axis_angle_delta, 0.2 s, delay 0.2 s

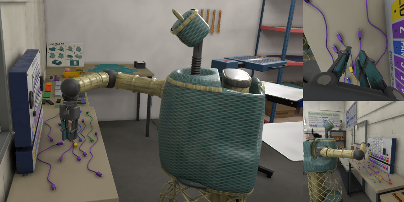R 607 118 94, 0 10 -99, 99 -10 -1, 24. Base. Camera 46 1353 694, 14 -95 -30, -99 -16 5

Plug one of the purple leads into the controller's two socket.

position: 1.8 4.0 -4.4; rotation: 0.03 -0.01 1.00 15.9
